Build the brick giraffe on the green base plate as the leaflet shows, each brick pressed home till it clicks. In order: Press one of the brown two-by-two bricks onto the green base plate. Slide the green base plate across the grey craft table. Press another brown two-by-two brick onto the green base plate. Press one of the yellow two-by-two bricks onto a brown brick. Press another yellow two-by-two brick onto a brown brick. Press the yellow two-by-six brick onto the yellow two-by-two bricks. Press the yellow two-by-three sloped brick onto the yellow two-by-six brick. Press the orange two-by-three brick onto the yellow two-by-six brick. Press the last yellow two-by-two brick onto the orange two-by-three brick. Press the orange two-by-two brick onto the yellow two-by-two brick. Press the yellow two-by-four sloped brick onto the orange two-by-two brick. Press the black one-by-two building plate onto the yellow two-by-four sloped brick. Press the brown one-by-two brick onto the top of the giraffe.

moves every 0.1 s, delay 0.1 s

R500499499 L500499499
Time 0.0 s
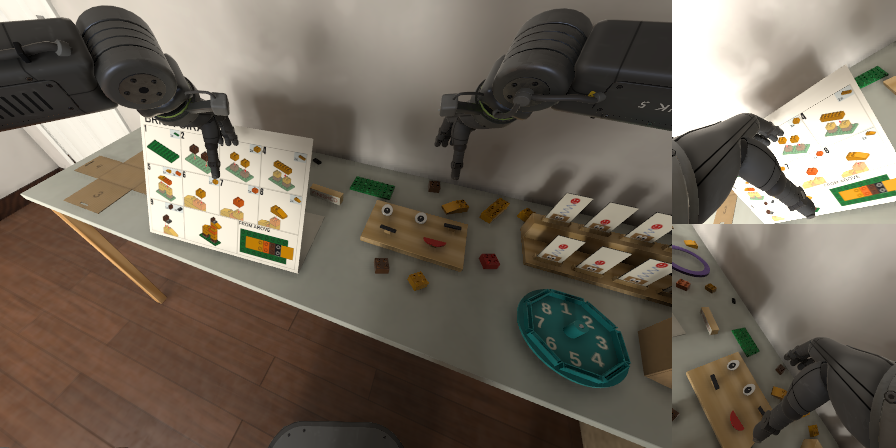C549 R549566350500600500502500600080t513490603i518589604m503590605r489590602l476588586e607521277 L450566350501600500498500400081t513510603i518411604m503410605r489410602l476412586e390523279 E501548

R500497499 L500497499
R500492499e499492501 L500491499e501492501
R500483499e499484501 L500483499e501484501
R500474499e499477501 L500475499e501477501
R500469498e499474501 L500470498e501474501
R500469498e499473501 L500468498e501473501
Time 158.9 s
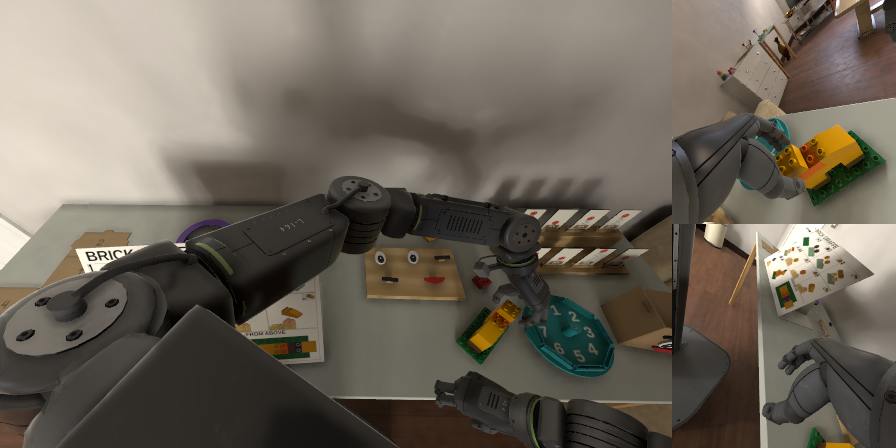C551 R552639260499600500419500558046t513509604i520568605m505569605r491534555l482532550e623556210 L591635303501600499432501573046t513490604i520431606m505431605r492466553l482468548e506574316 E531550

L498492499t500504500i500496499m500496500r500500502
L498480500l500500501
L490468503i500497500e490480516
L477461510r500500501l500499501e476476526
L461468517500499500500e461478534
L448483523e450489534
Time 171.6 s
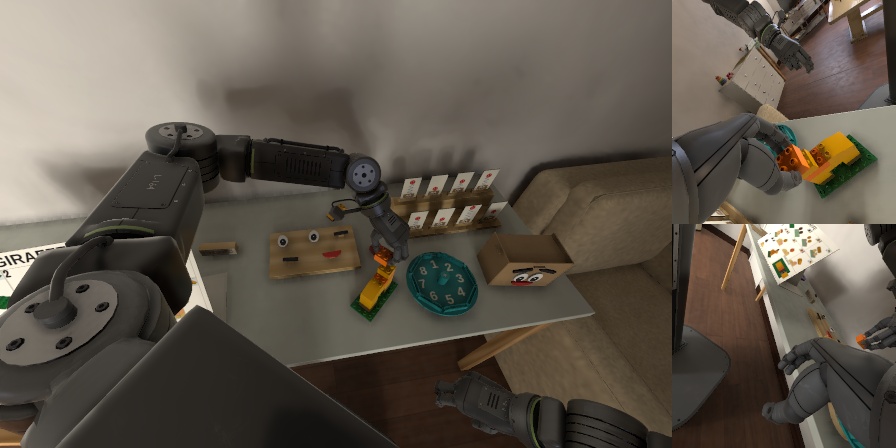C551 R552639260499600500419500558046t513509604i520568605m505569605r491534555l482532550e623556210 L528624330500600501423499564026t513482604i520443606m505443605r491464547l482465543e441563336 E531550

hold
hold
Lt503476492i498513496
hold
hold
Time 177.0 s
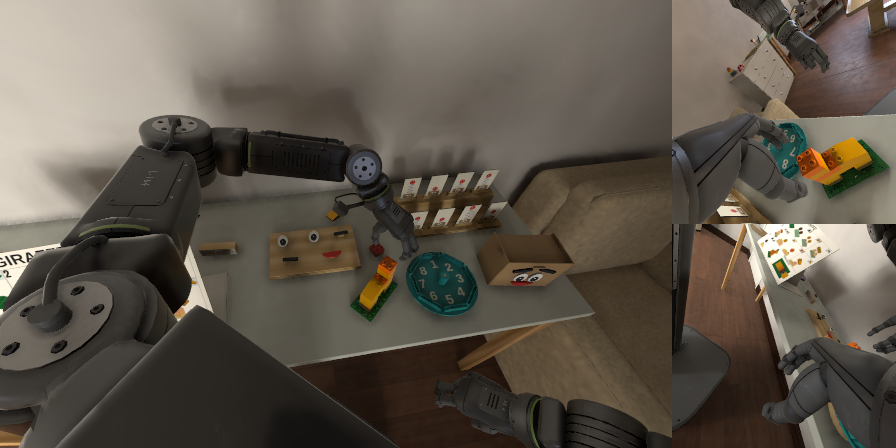C551 R552639260499600500419500558046t513509604i520568605m505569605r491534555l482532550e623556210 L529618332500600500415500553054t513494605i520428605m506427605r492467555l482467549e439560336 E531550

L492507518500476500500
L492508518500476500500
L492508517500476500500
L492508517500476500500
L492507517500476500500
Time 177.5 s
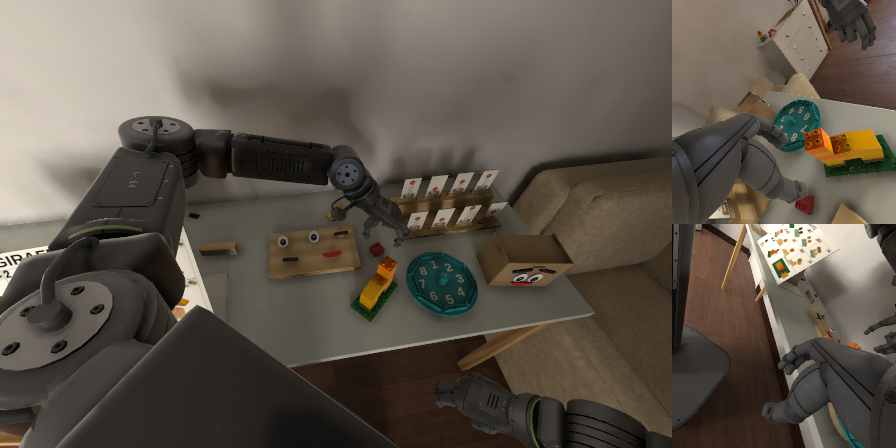C551 R552639260499600500419500558046t513509604i520568605m505569605r491534555l482532550e623556210 L526621340500600500402500520054t513494605i520428605m506427605r492467555l482467550e433560334 E531550

L492507518501476500500
L492507518501476500500e494498498
L492507518501476500500
L492507518500476500500
L492507518500476499500
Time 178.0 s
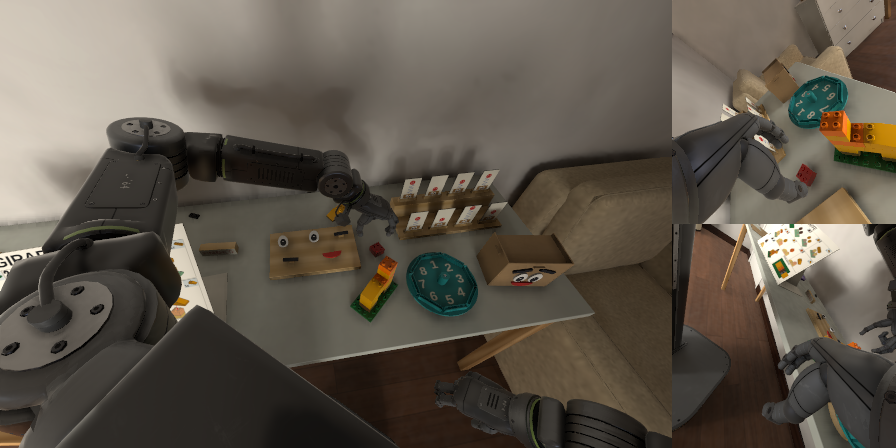C551 R552639260499600500419500558046t513509604i520568605m505569605r491534555l482532550e623556210 L522625348500600500401500485054t513494605i520428605m506427605r492467555l482467550e429560333 E531550

L492507518501476499500
L492507518501476500500
L492507518501476500500
L492507518500476500500
L492507518500475500500
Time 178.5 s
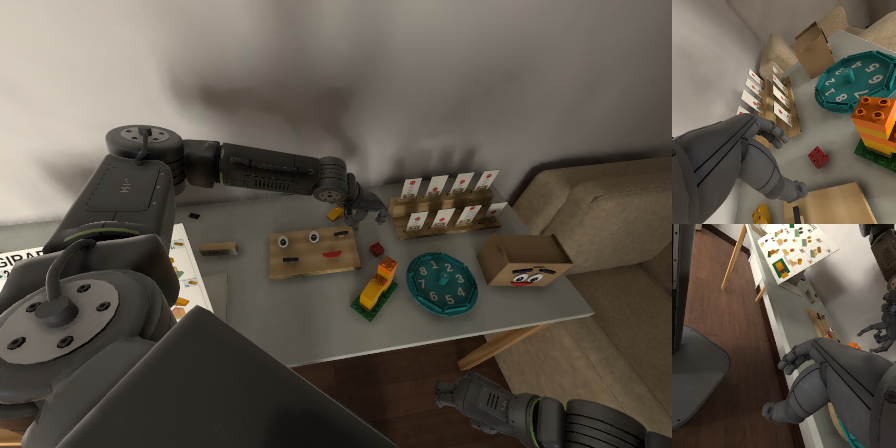C551 R553639260499600500419500558046t513509604i520568605m505569605r491534555l482532550e623556210 L519628356500600500413500452054t513494605i520428605m506427605r492467555l482467550e428562332 E531550

L492507518500475500500
L492507518501476500500
L492508517501476500500e508506502
L492507518501476500500
L492507518500476500500
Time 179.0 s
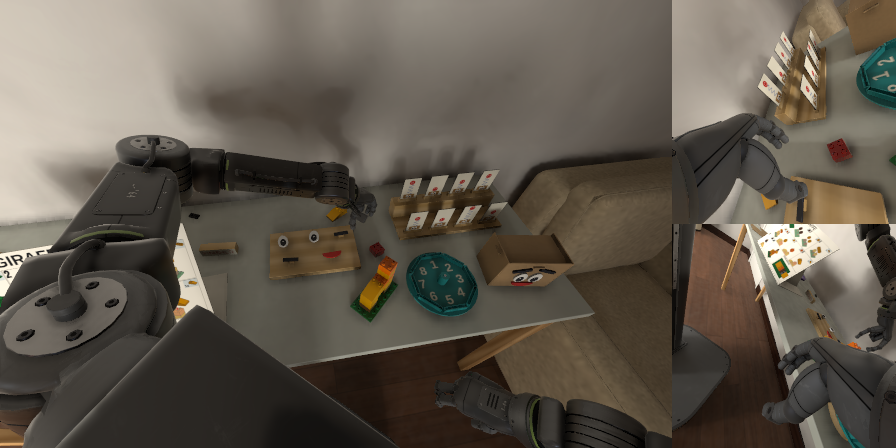C551 R552639260499600500419500558046t513509604i520568605m505569605r491534555l482532550e623556210 L516631364500600500435500424054t513494605i520428605m506427605r492467555l482467550e429566332 E531550

L492507518500476500500
L492507518500476500500
L492507518501476500500
L492507517501476500500
L492507517501476500500
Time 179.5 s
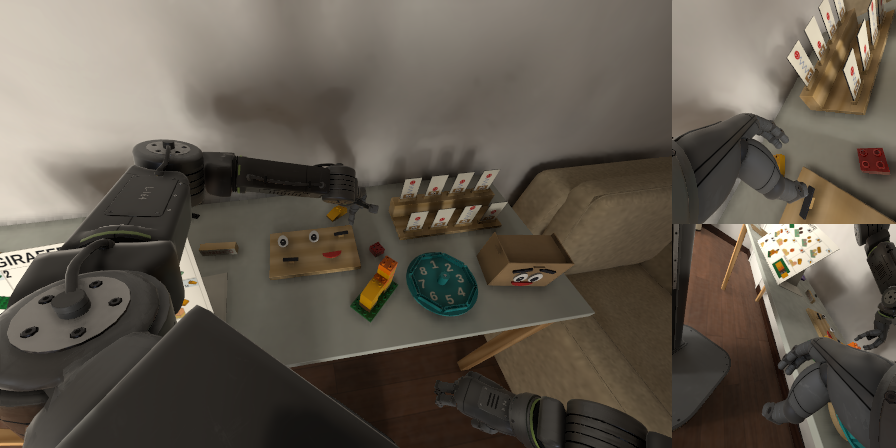C551 R552639260500600500419500558046t513509604i520568605m505569605r491534555l482532550e623556210 L513635372500600500466500406054t513494605i520428605m506427605r492467555l482467550e433569333 E531550

L492507517500476500500
L492507518500476501500e520505504
L492507518500476501500
L492507518501476500500
L492507518501476500500
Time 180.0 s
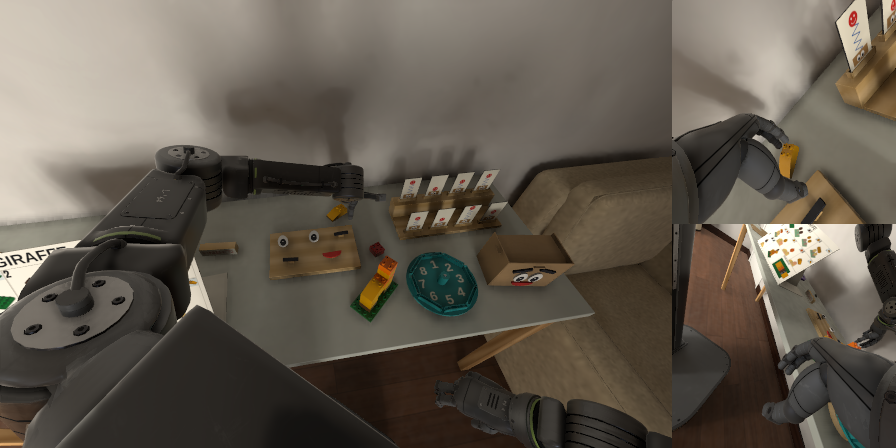C551 R552639260500600500419500558046t513509604i520568605m505569605r491534555l482532550e623556210 L509638380500600500501500400054t513494605i520428605m506427605r492467555l482467550e440572334 E531550

L492507517500476500500e523504503
L492507517500476500500e526497505
L492507518500476500500e529492506
L492507518501476501500e531490505
L492507518501476501500e534492504
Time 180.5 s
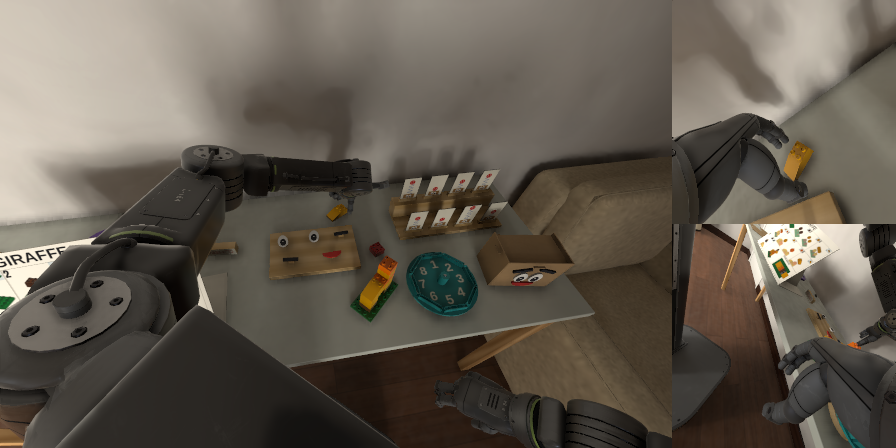C551 R552639260500600500419500558046t513509604i520568605m505569605r491534555l482532550e623556210 L506642388501600499536499407055t513494605i520428605m506427605r492467555l482467550e449572335 E531550

L492506518501476501500e535494502
L493508516500480500500e532499500
L495514511500485500500e529503497
L496514506e520505497
L498510502501496500500e514504498
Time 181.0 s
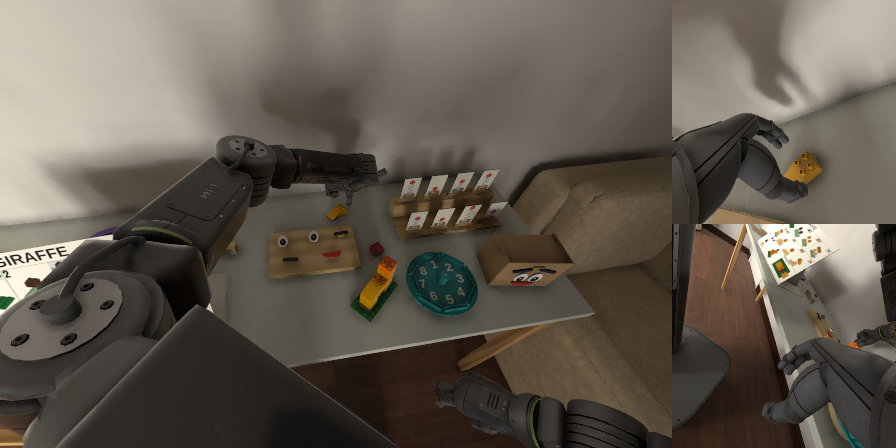C551 R552639260499600500419500558046t513509604i520568605m505569605r491534555l482532550e623556210 L503646395500600499563499422055t513494605i520428605m506427605r492467555l482467550e462570336 E531550

hold
hold
hold
hold
L499508499t500495500i500505500m500505500
L500516499
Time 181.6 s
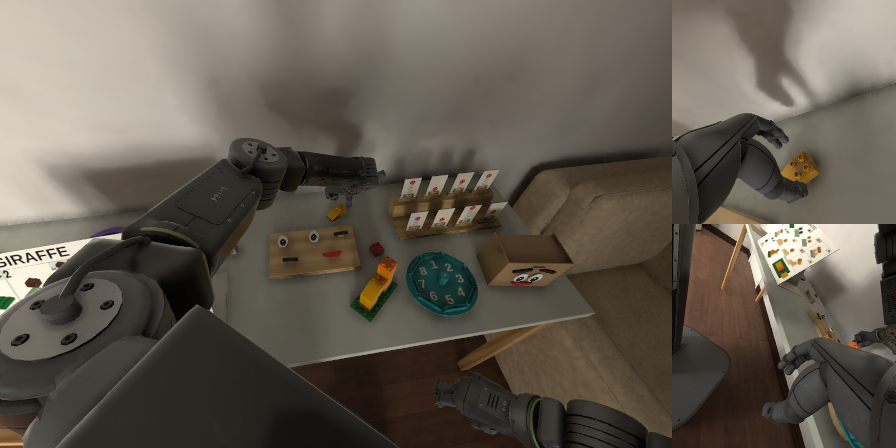C551 R552639260499600500419500558046t513509604i520568605m505569605r491534555l482532550e623556210 L503648396500600500566500425055t513494605i520428605m506427605r492467555l482467550e465571335 E531550

L500522499i500505500m500505500
L500521499t500496500i500505500m500505500
L499514499t500496500i500505500m500505500
Lt499496500i500505500m500505500
L499501499t499496500i500505500m500505500
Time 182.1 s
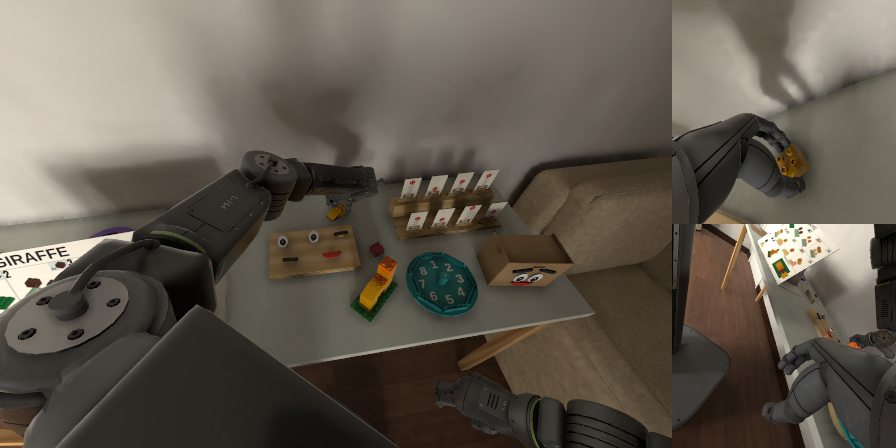C551 R552639260499600500419500558046t513509604i520568605m505569605r491534555l482532550e623556210 L503656396500600500566500425041t513488605i520435605m506435605r492467555l482467550e468576333 E531550

Lt500496500i500505500m500505500
Lt500496500i500505500m500505500
Lt500495500i500505500m500505500
Lt500500499i500505500m500505500
Lt500495499i500502499m500502499
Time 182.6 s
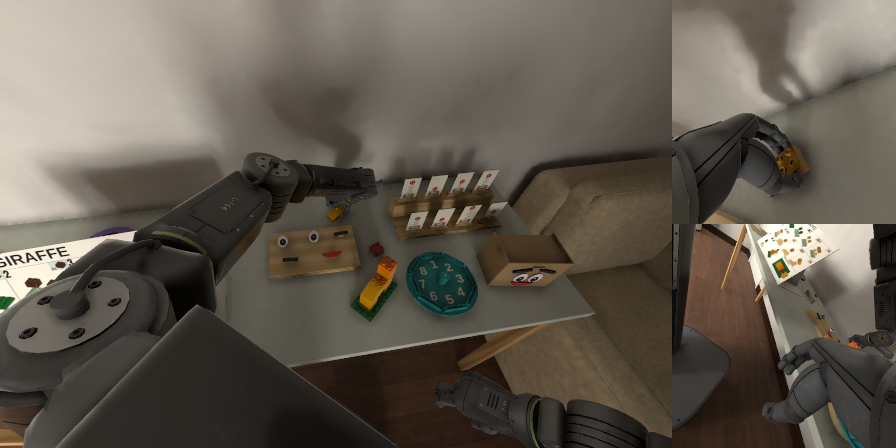C551 R552639260499600500419500558046t513509604i520568605m505569605r491534555l482532550e623556210 L503657396500600500566500425029t512484605i520442606m506442606r492467555l482467550e469576333 E531550

Lt501485496i499506498m499506497r500499498l501499498
Lt502475493i499509497m499508496r500500497
Lt503475493i499510497m499510496
Li499511497m500511496r500500498l500500498
Li499512497r500500498
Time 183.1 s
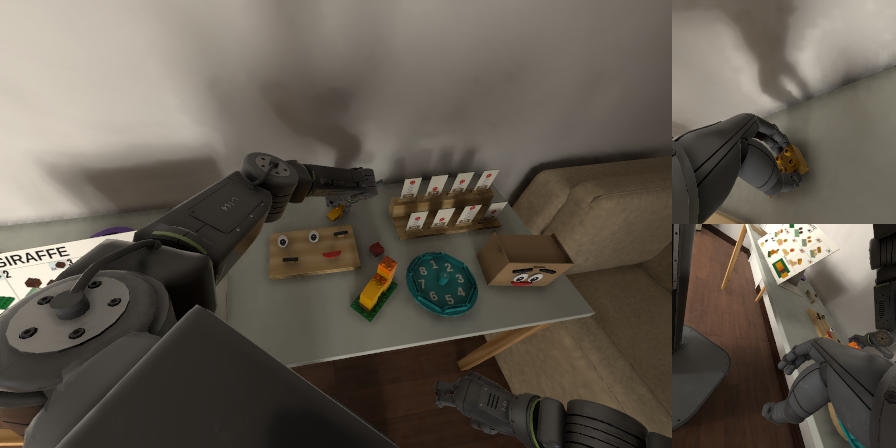C551 R552639260499600500419500558046t513509604i520568605m505569605r491534555l482532550e623556210 L503657396500600500566500425026t513482604i520443605m505443605r492467553l482467548e469576333 E531550

Lr500500498l500500498
Lt502476493r500500498l500500498
hold
L500492499r500499498l500499498
L500480498
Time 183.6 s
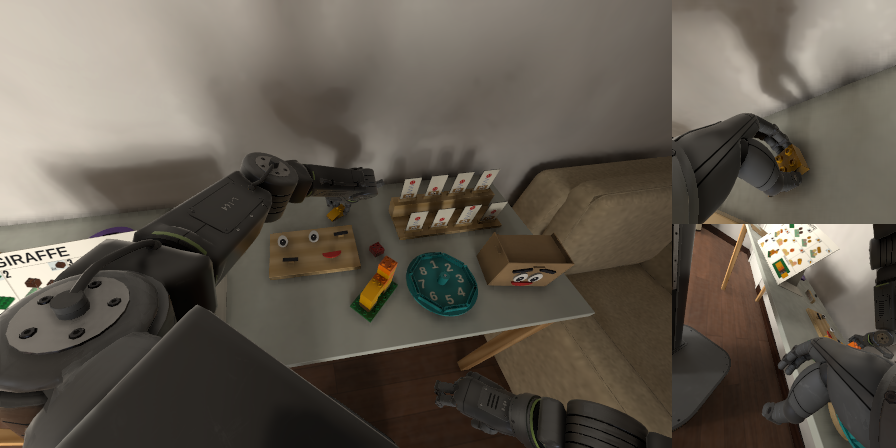C551 R552639260499600500419500558046t513509604i520568605m505569605r491534555l482532550e623556210 L503657396500600500566500425026t513482604i520443605m506443605r492466550l482467545e468576333 E531550

L504472494500505500500
L511473487500512500500r500499499l500499498
L517479480500519500500
L521485476500522500500e486484505
L522487475500523500500
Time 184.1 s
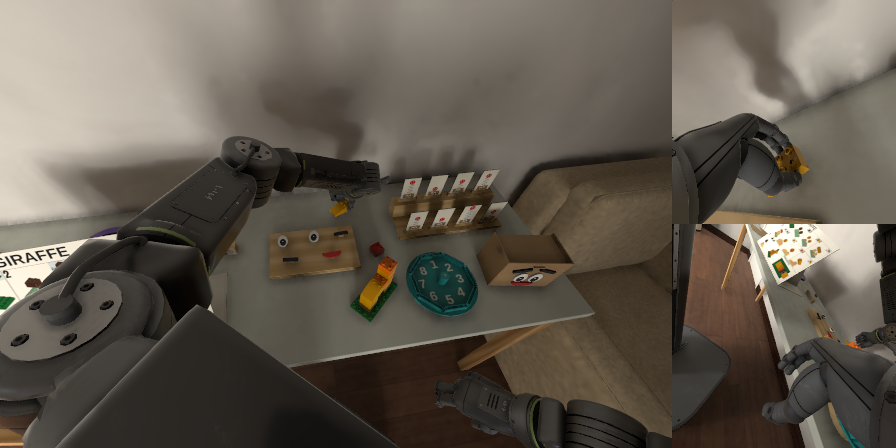C551 R552639260499600500419500558046t513509604i520568605m505569605r491534555l482532550e623556210 L507647392500600501554501416026t513482604i520443605m506443605r492465548l481465543e462570336 E531550

L522488475499523500500r500499499
L522489475499523500500
L521489475499523500500
L522489475500523500500
L522488476500523500500
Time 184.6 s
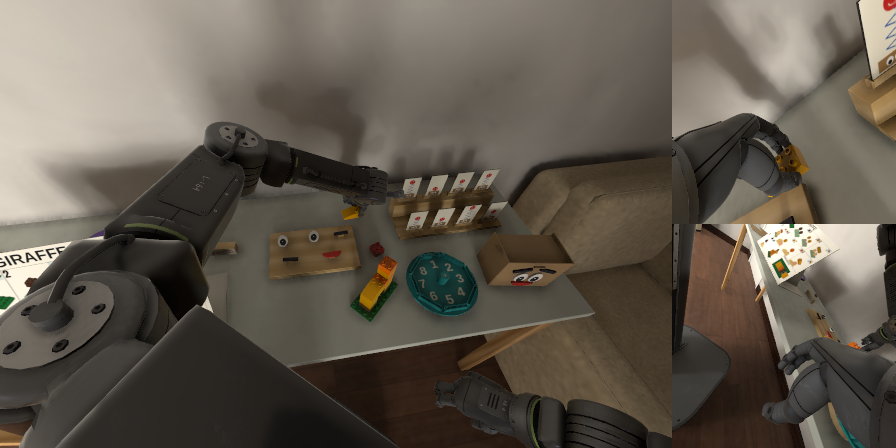C551 R552639260499600500419500558046t513509604i520568605m505569605r491534555l482532550e623556210 L517642382500600500523500403026t513482604i520443605m506443605r492464547l481465542e458565337 E531550

L522488476500523500500e497491501
L522489476499523500500e498491501
L522489475499523499500e499491501
L522489476499523499500e499492501
L522489476500523500500e500491501
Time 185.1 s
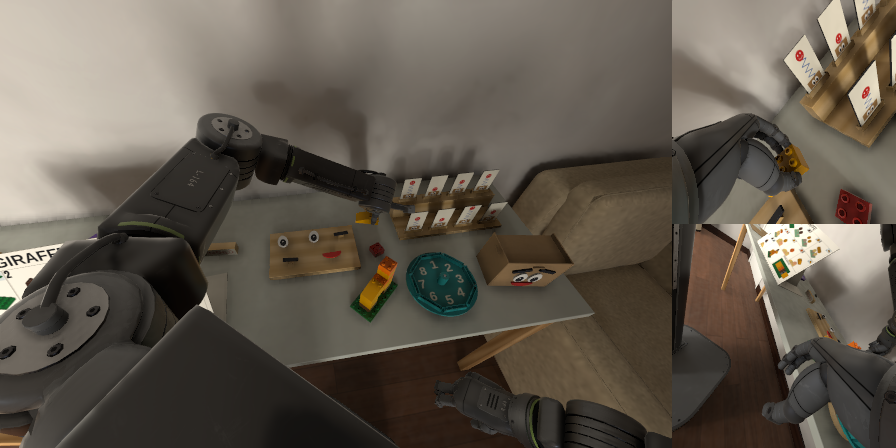C551 R552640260499600500419500558046t513509604i520568605m505569605r491534555l482532550e623556210 L527638372500600500489500401026t513482604i520443605m506443605r492464547l481465542e456562338 E531550

L522489476500523500500e502493501
L522488475500523500500e503492501
L522489475500523500500e505491501
L522489475500523500500
L522489476499523500500
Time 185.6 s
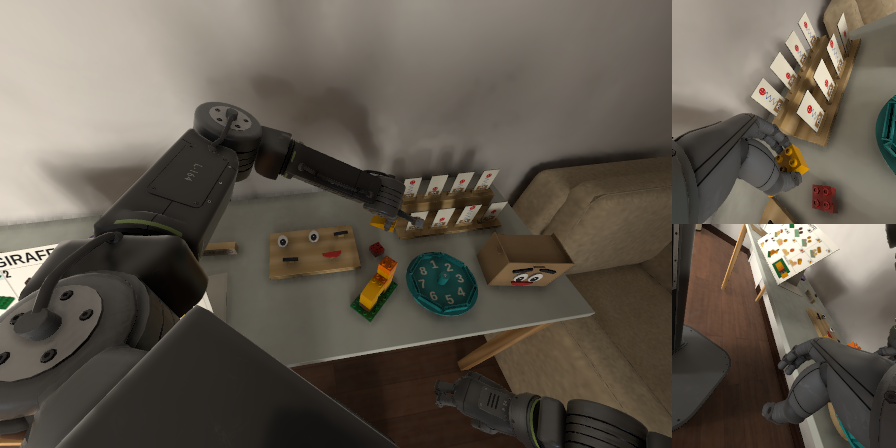C551 R552639260499600500419500558046t513509604i520568605m505569605r491534555l482532550e623556210 L536633361499600501456500410026t513482604i520443605m506443605r492464547l481465542e457558338 E531550

L522488476499523499500
L521488477499523499500
L519490478500521499500
L516491482500517500500t503476493i498512496
L511494487500511500500
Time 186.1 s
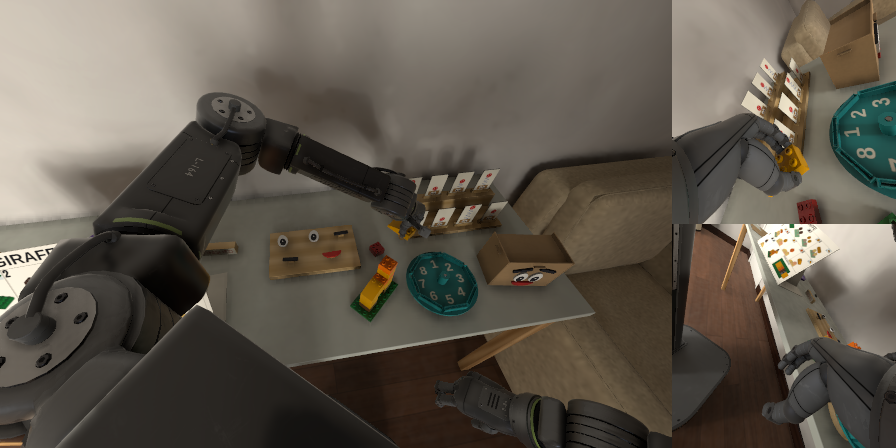C551 R552639260499600500419500558046t513509604i520568605m505569605r491534555l482532550e623556210 L546629352500600500430500429026t513482604i520443605m506443605r492464547l481465542e459554338 E531550

L505496493500506500500
hold
hold
hold
hold
B500501500
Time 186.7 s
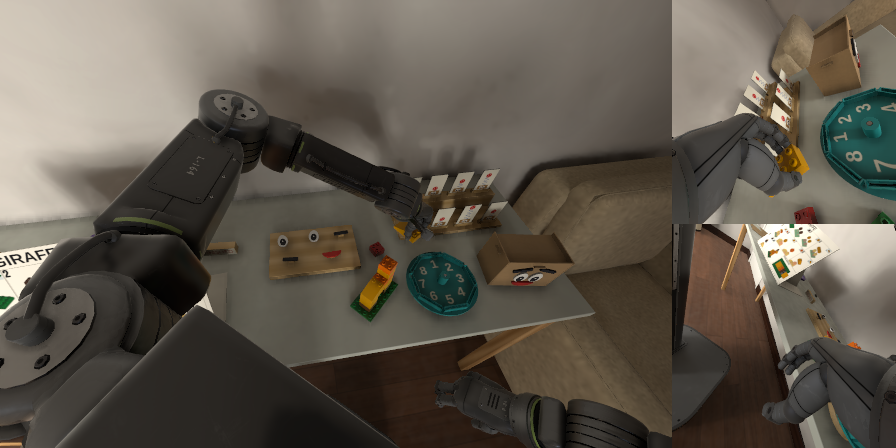C551 R552639260499600500419500558046t513509604i520568605m505569605r491534555l482532550e623556210 L548627350500600500424500435026t513482604i520443605m506443605r492464547l481465542e460553338 E531550

B498507504
B495520510
B491534517
B488547523
B485555527
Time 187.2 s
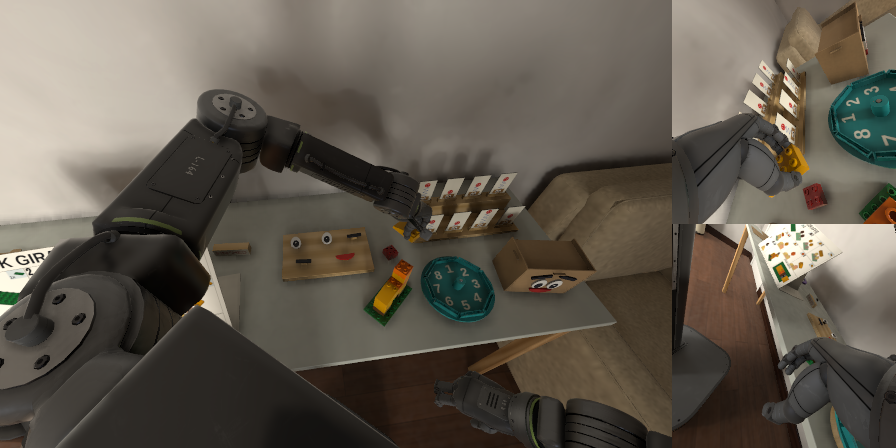C551 R551639260499600500419499558046t513509604i520568605m505569605r491534555l482532550e623556209 L546628350499600500425500434026t513482604i520443605m506443605r492464547l481465542e461553339 E531550

B484559529
B484558529
B485554527
B487546523
B490535518
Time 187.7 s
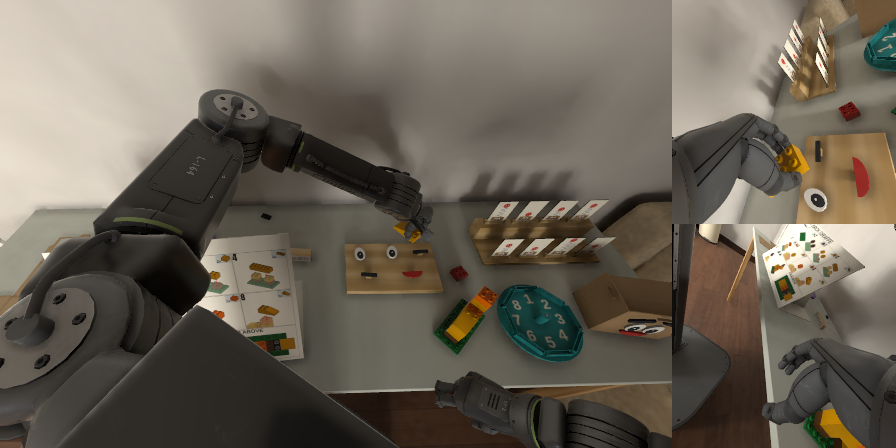C551 R553639260500600500419500558046t513509604i520568605m505569605r491534555l482532550e626556208 L548627349500600500424500434026t513482604i520443605m506443605r492464547l481465542e465553337 E531550

B494522511
hold
hold
hold
hold
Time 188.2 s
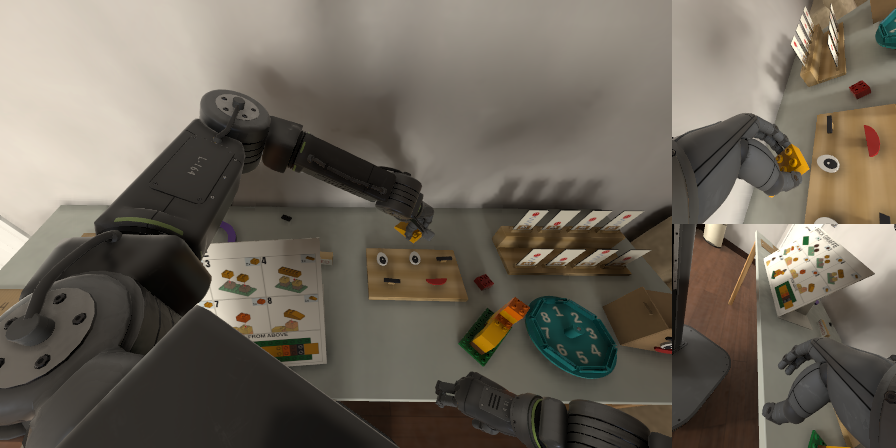C551 R553639260499600500419500558046t513509604i520568605m505569605r491534555l482532550e623556210 L548628349500600500424500434026t513482604i520443605m506443605r492464547l481465542e461553338 E531550

hold
hold
hold
hold
hold
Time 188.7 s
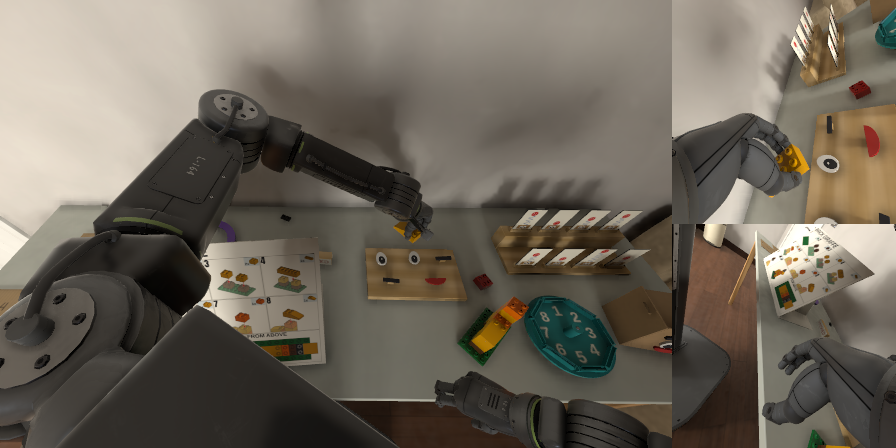C551 R553639260500600500419500558046t513509604i520568605m505569605r491534555l482532550e623556210 L548627350500600500425500434026t513482604i520443605m506443605r492464547l481465542e460553338 E531550

hold
hold
L504498494500505500500
L509497489500510500500
L516495482500517500500
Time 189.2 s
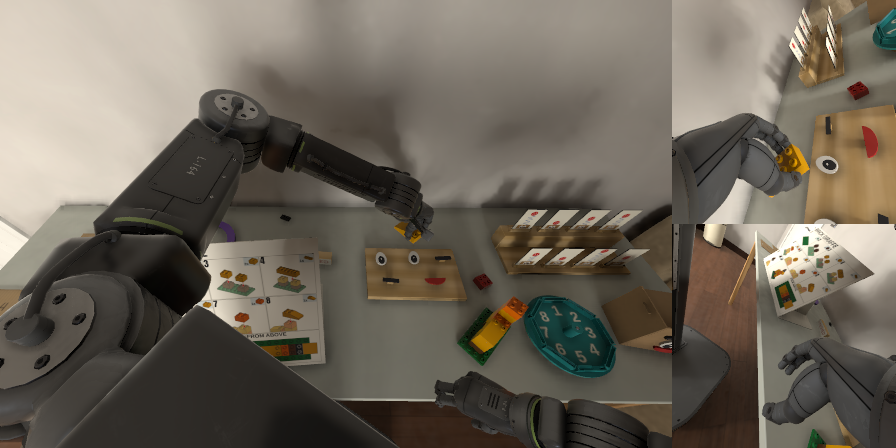C551 R552639260499600500419500558046t513509604i520568605m505569605r491534555l482532550e623556210 L548627349500600500423500436026t513482604i520443605m506443605r492464547l481465542e461553338 E531550

L520494477500521500500
L523493474500524500500
L524493474500524499500e521491497
L524494474500524499500e522490497
Re500499502 L523494474500524499500e524489496
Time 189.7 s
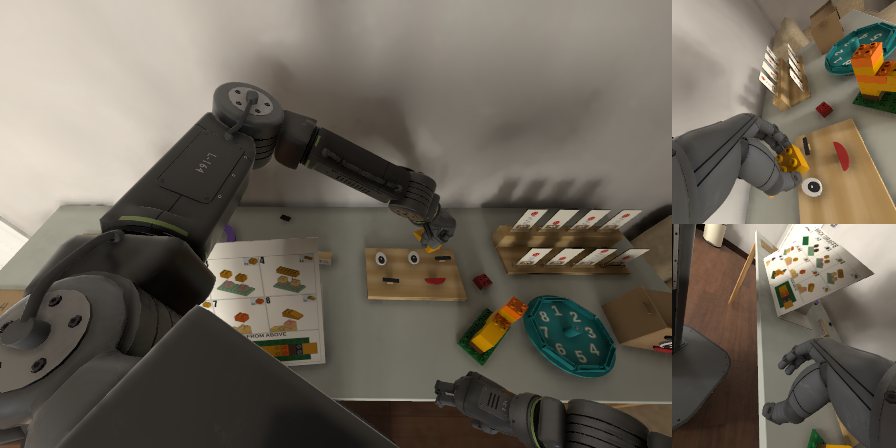C551 R552639260499600500419500558046t513509604i520568605m505569605r491534555l482532550e623556210 L557625339500600500407500463026t513482604i520443605m506443605r492464547l481465542e466551338 E531550

L523493474500525500500
L523494474500525500500
L524493474499524500500
L523493474499524500500
L523493473500524499500
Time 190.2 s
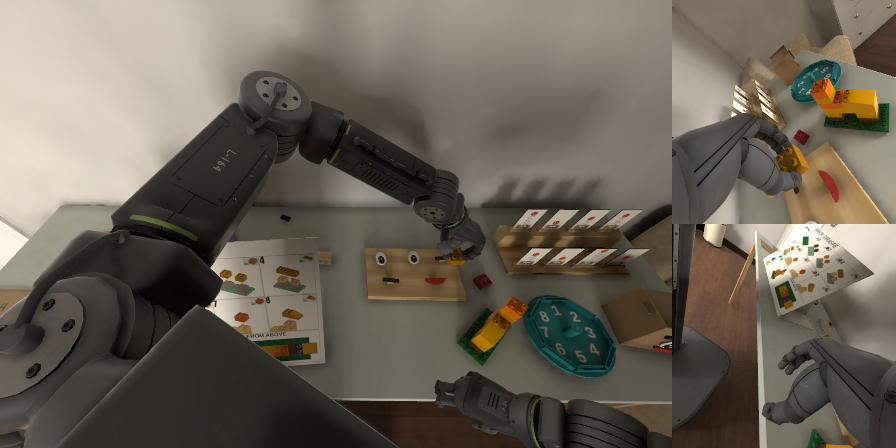C551 R552639260499600500419500558046t513509604i520568605m505569605r491534555l482532550e623556210 L568623329500600500400500498026t513482604i520443605m506443605r492464547l481465542e476547336 E531550

L523493473500525499500
L523493473500525499500
L523494474500525500500
L523493474500525500500
L523493474500525499500
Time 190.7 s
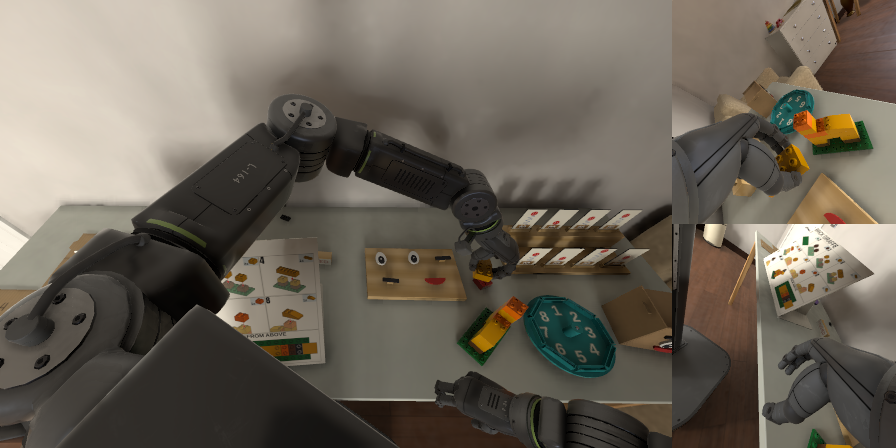C551 R552639260499600500419500558046t513509604i520568605m505569605r491534555l482532550e623556210 L578620317500600500406500534026t513482604i520443605m506443605r492464547l481465542e485553333 E531550

L523493473500525499500
L523494473500524499500
L523495474500524499500
L522497475500523499500
L516507481500518499500
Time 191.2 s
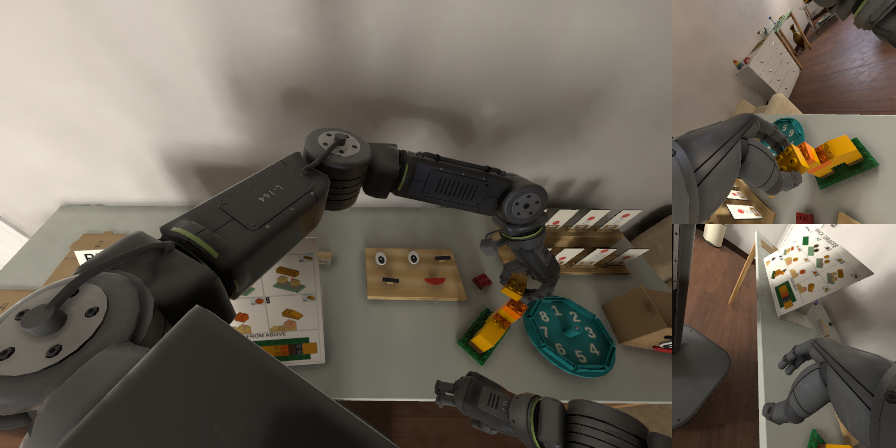C551 R552639260499600500419500558046t513509604i520568605m505569605r491534555l482532550e623556210 L589618307500600500424500565026t513482604i520443605m506443605r492464547l481465542e498560326 E531550

L509517488500511500500
L503517495
hold
hold
L498500499
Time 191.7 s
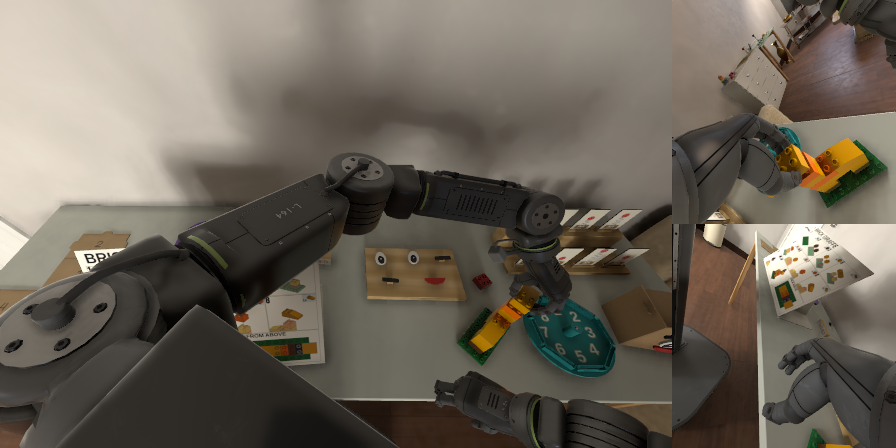C551 R552639260499600500419500558046t513509604i520568605m505569605r491534555l482532550e623556211 L592623303500600500433500574026t513482604i520443605m506443605r492464547l481465542e506566318 E531550

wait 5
L498499500
hold
hold
L498499500t503476493l501501502
hold
Ll501501502
Ll501502501
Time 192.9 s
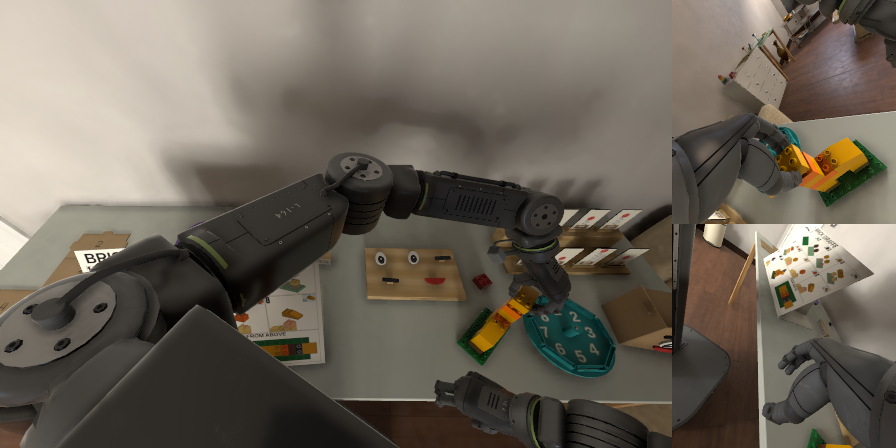C551 R552639260499600500419500558046t513509604i520568605m505569605r491534555l482532550e623556211 L592623303500600500433500574026t513482604i520443605m506443605r492464547l482466544e505566319 E531550

Ll501502501
Ll501502501
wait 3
L499501500500501500500
L499503500
L499504500500501499500
hold
L499502500
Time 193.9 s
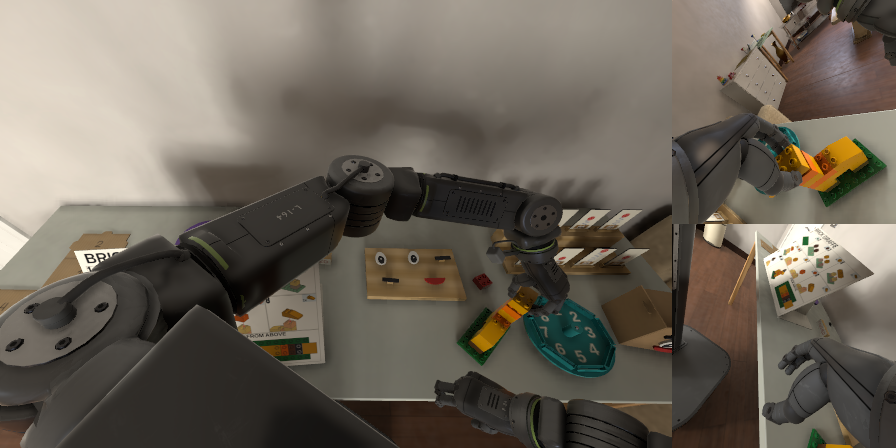C551 R552639260499600500419500558046t513509604i520568605m505569605r491534555l482532550e623556211 L592624303501600500434501575026t513482604i520443605m506443605r492464547l483468545e506567318 E531550

hold
L499502499
L499502499
hold
L498500500
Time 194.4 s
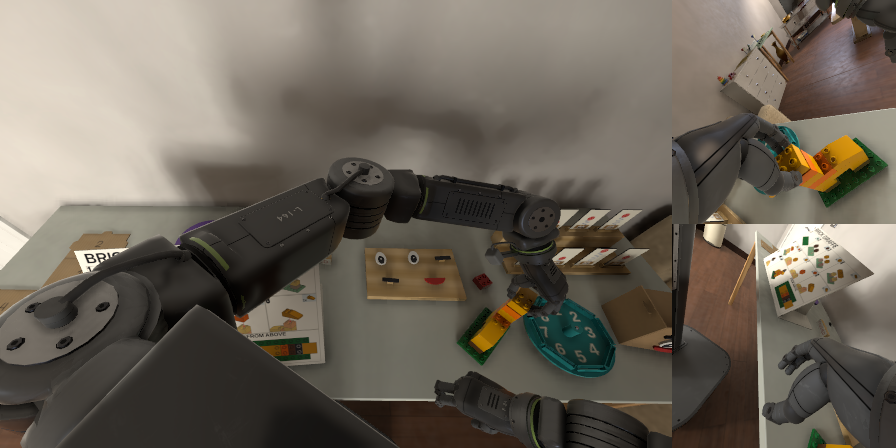C551 R552639260499600500419500558046t513509604i520568605m505569605r491534555l482532550e623556211 L592625303501600500434501575026t513482604i520443605m506443605r492464547l483468545e506567318 E531550

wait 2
L498502500
L498504500
L498505500
L498506500
L498508500
L499509500
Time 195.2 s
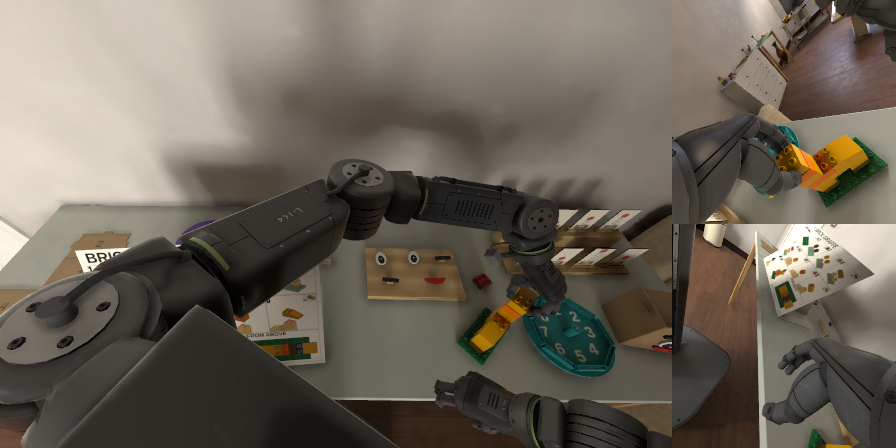C551 R552639260499600500419500558046t513509604i520568605m505569605r491534555l482532550e623556211 L593626303501600500434501575026t513482604i520443605m506443605r492464547l483468545e506568318 E531550

hold
hold
L498506500
hold
hold
L498502500t502482496i499509498m499508498
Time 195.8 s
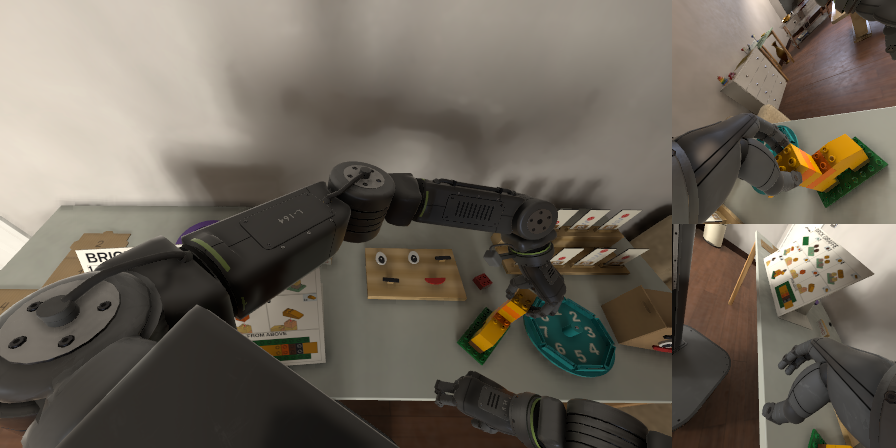C551 R553639260499600500419500558046t513509604i520568605m505569605r491534555l482532550e623556211 L593627303501600500434501575026t513482604i520443605m506443604r492464547l483468545e507569318 E531550

L498499500t501494499i500503499m500503499
L498499500t500501500i500499500m500499500
L498499500t500501500i500499500
Lt500502500i500498500m500498500
L498497499t500502500i500498500m500498500
L498487499t500505500i500494500m500494500r500501501l500500501
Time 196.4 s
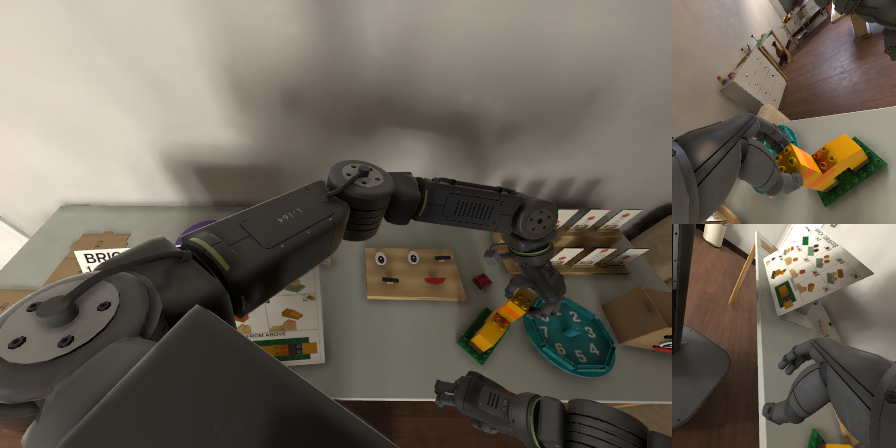C551 R552639260499600500419500558046t513509604i520568605m505569605r491534555l482532550e623556211 L592626303501600500434501575030t513484604i520441605m506441605r492464547l483468545e506568318 E531550

L499476499t500506500i500491500m500491500r500501504l500500502
L499469500r500501503
L498470500t500502500r500501506l500500502
L498478500
Ll500500501
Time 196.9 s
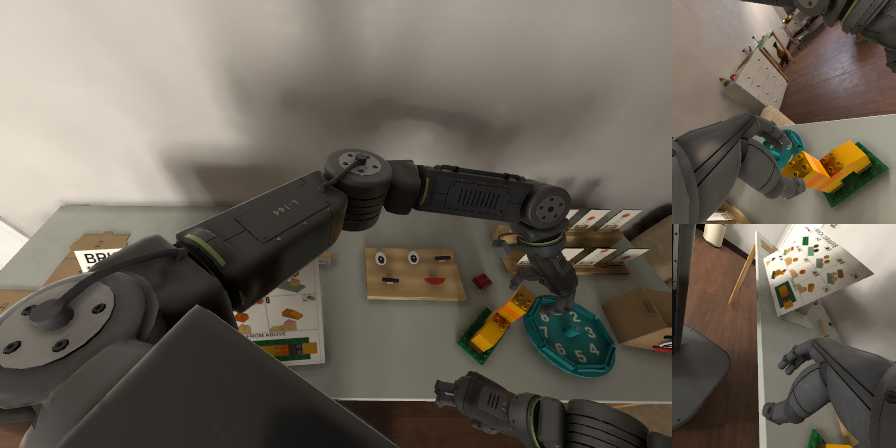C551 R552639260499600500419500558046t513509604i520568605m505569605r491534555l482532550e623556211 L592618303501600500434501575046t513490604i520432605m506432605r492465551l483468547e505564320 E531550

hold
Lr500500501l500499501
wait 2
Lt500501500i500499500
Lt500505501i498494502m499510496
Lt500512501i496486501m498522485
Lt500517499i495484499m499528470l500500501
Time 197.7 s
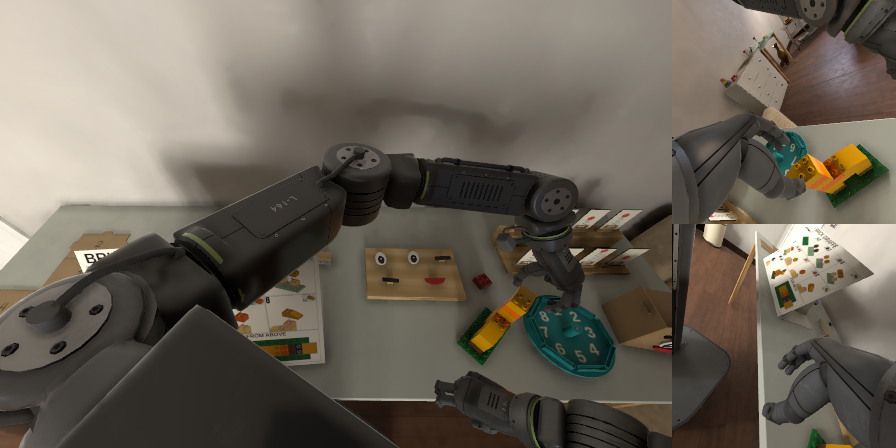C551 R552639260499600500419500558046t513509604i520568605m505569605r491534555l482532550e623556211 L592615303501600500434501575047t513491605i520430606m506434604r492466555l482467549e505563320 E531550

Lt500515498i495486497m500521467
Li496492498m501511476
hold
Lm501502494
Lm500500496
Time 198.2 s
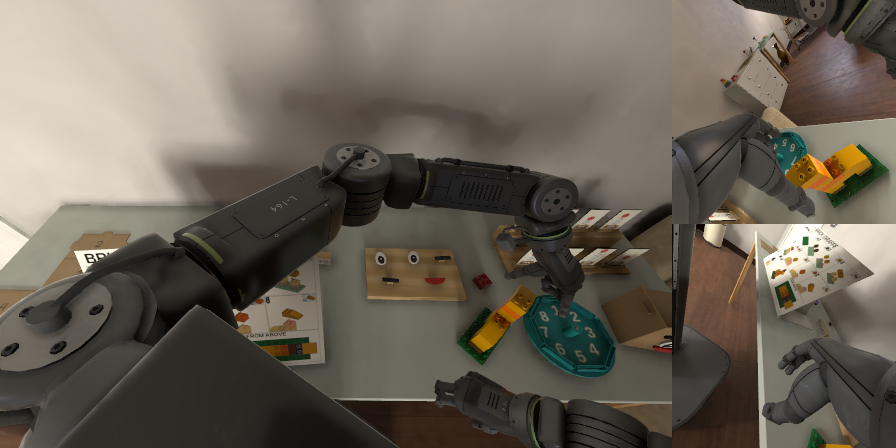C551 R552639260499600500419500558046t513509604i520568605m505569605r491534555l482532550e623556211 L592615303501600500434501575060t513510603i513411604m505464567r492466555l482467550e505563320 E531550

L493500503500498500500t500495501i500505501
L484500509500494500500t500491500i500510498
L470503518500488500500t500489495i500512492
L456507527500482500500t500487488i500510489e451496532
L446512533499478500500t500489487i500509488e441494533
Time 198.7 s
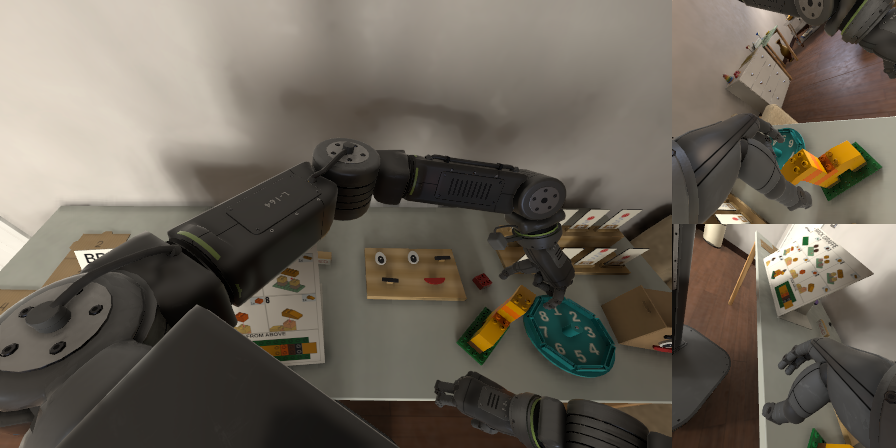C551 R552639260499600500419500558046t513509604i520568605m505569605r491534555l482532550e622556211 L588615306501600500429501571045t513501603i513424604m505464563r492466555l482467550e499562324 E531550

L442514535499476500500t500489491i500510493e438493529
L441514535499476500500t501489496i501510497e436492524
L441515535500476501500t500498500i500499500e438492518
L442514536500476501500t501493498i501506498m500500498r500500499l500499499e440494512
L442514536499476501500t500497499i500503499m501500500r500500501l501500500e443493508
